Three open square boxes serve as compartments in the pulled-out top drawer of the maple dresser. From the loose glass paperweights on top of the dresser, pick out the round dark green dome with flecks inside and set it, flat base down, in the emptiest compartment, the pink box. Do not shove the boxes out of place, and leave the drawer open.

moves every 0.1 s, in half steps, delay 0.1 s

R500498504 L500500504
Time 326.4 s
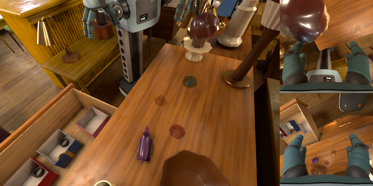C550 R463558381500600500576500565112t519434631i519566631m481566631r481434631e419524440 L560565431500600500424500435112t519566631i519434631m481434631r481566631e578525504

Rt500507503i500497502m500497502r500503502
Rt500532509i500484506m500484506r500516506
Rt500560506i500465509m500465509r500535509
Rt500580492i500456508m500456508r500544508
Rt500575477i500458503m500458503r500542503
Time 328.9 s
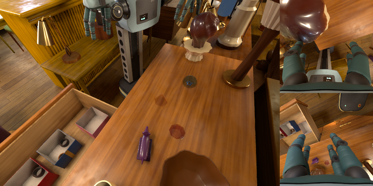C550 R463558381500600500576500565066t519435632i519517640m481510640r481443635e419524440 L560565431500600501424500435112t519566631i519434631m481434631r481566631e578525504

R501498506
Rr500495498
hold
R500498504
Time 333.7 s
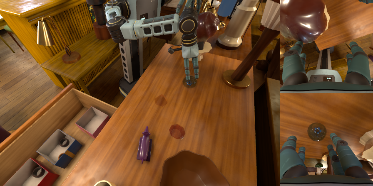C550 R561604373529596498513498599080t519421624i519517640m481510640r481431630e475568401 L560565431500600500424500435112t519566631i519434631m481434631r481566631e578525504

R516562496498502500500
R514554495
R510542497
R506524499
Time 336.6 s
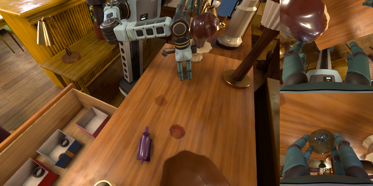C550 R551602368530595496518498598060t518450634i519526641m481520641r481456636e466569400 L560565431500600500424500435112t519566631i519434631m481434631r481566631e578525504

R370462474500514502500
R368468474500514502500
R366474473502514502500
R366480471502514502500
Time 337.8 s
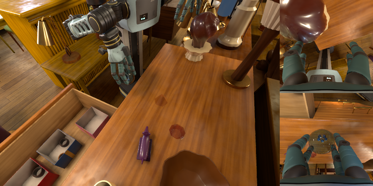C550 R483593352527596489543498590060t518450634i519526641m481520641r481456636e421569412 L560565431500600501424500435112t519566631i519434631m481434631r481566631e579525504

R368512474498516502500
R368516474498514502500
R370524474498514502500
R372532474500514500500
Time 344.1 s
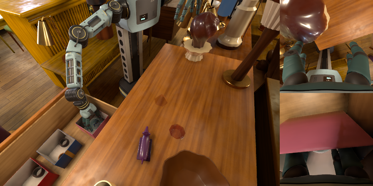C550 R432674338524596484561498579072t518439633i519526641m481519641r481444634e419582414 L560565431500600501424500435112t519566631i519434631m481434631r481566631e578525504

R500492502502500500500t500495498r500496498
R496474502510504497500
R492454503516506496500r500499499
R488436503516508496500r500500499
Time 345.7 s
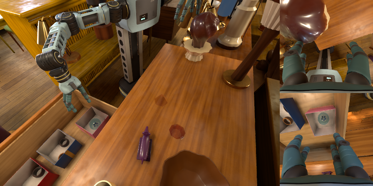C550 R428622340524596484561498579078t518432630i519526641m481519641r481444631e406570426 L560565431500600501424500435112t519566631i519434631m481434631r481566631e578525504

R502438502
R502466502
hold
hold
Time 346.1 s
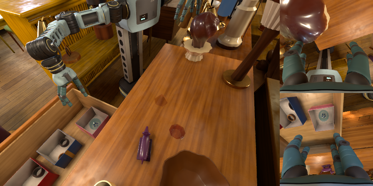C550 R428612340524596484560498580078t518432630i519526641m481519641r481444631e407569425 L560565431500600501424500435112t519566631i519434631m481434631r481566631e578525504

hold
R500498504
hold
hold
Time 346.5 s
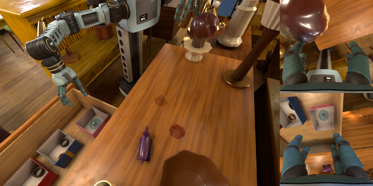C550 R428612340524596484560498580078t518432630i519526641m481519641r481444631e407569425 L560565431500600501424500435112t519566631i519434631m481434631r481566631e578525504

hold
hold
hold
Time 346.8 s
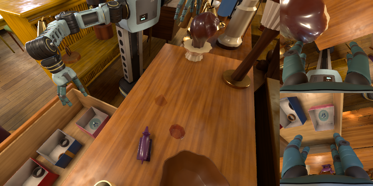C550 R428612340524596484560498580078t518432630i519526641m481519641r481444631e407569425 L560565431500600501424500435112t519566631i519434631m481434631r481566631e578525504

hold
hold
hold
hold
hold
R500498504
done
